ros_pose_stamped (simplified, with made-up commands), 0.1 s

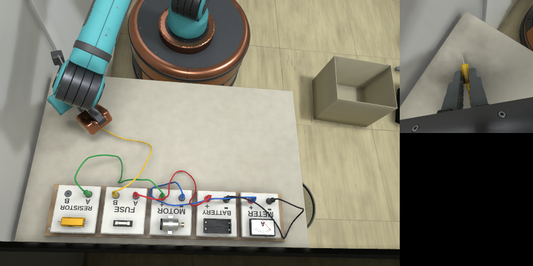R 726 -92 30, -15 -45 -88, -93 38 -3, 10. Camera 983 293 789, -38 -3 -92, -37 92 12
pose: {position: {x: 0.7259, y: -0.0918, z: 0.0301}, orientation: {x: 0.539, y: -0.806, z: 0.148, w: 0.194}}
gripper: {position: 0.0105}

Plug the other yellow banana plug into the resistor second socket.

pose: {position: {x: 0.7453, y: -0.0743, z: 0.0708}, orientation: {x: 0.490, y: -0.851, z: 0.179, w: 0.064}}
gripper: {position: 0.0005}
